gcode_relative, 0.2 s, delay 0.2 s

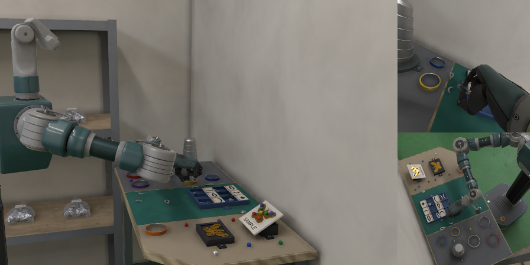R 622 -48 44, 36 7 -93, 90 -30 33, 5, tips 18 32 107, 18 60 108, 7 45 65, -10 42 58, -21 41 52. Base. Camera -127 -1411 573, 48 85 -22, 87 -49 1

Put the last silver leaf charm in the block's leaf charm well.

G91 G1 X22.7 Y-20.0 Z-4.0 A-8.0 B4.7 C2.8 S0.0
